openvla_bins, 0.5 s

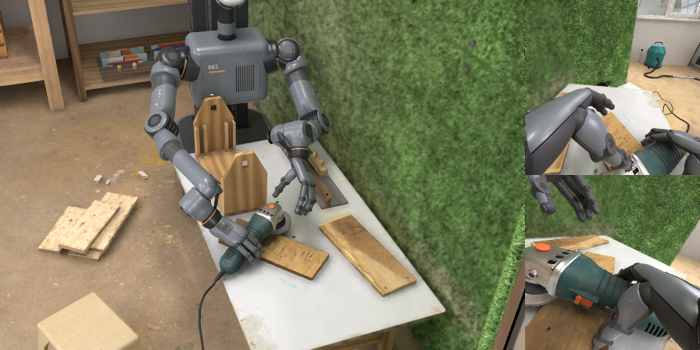R -50 218 2029, 35 58 74, 73 32 -60, 93, tips 17 -9 123, 28 100 125, 6 101 125, -17 101 121. L 77 81 1989, -48 87 13, -66 -45 60, 88, tips 17 6 124, 28 -99 125, 6 -99 125, -17 -99 121. Base. Camera 1711, 1 -81 -59

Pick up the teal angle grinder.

130 128 128 128 127 128 243 128 128 128 128 128 128 128 128 128 128 128 128 128 128 128 128 128 128 235 128 128 128 128 128 128 128 128 128 128 128 128 128 128 128
